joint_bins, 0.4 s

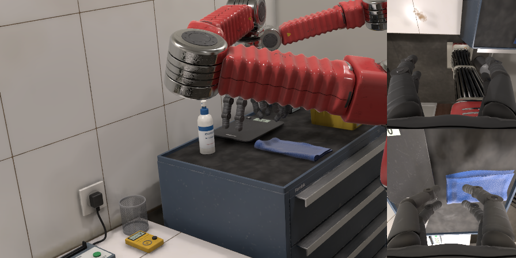R joints 102 31 -112 75 -77 78 42, 603 -220 98, 0 -1 -100, -100 4 0, 42, tips 18 -29 147, 18 29 147, -18 29 146, -18 -29 146. L joints 109 45 -89 119 -73 96 -15, 398 165 234, 0 0 -100, 0 -100 0, 126, tips 18 74 147, 18 -74 147, -18 -74 147, -18 74 147. Torso joints 539. Camera -348 1178 629, 64 -70 -32, -75 -65 -8

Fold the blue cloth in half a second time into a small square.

110 116 128 111 129 123 121 51 128 130 128 128 124 128 128 124 128 128 131 128 128 128 128 128 128 128 128 255 128 128 128 128 128 128 128 128 128 128 128 128 128
